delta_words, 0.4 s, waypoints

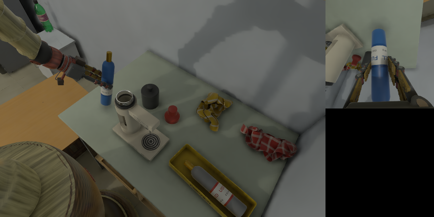R -243 658 617, 66 73 19, -44 16 88, 51. Camera 801, 1 81 58, 100 -2 0

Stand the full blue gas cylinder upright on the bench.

R right 2 down 4 away 8 tipaway 13 cw 3 tipright 10 close 9
